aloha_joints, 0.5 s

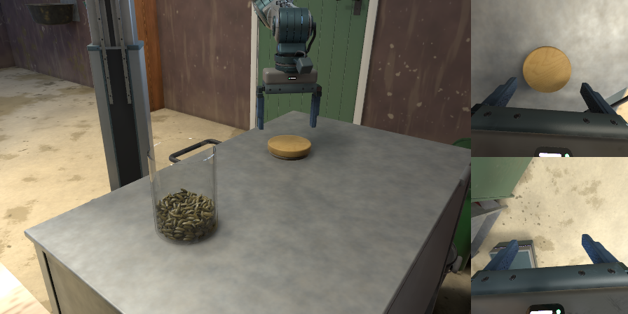R joints 41 22 61 17 -104 -11, 685 -464 206, 0 0 -100, 0 -100 0, 110. L joints -9 38 101 37 -89 7, 400 461 71, 0 0 -100, 0 -100 0, 110. Torso joints 857. Camera 1193 265 353, -91 9 -41, 10 100 0
[-0.159, 0.655, 1.763, 0.642, -1.561, 0.115, 1.00, 0.718, 0.381, 1.066, 0.292, -1.811, -0.187, 1.00, 0.857]

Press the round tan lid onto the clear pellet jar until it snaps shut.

[-0.122, 0.592, 1.639, 0.585, -1.501, 0.037, 1.00, 0.716, 0.382, 1.070, 0.293, -1.812, -0.186, 1.00, 0.857]
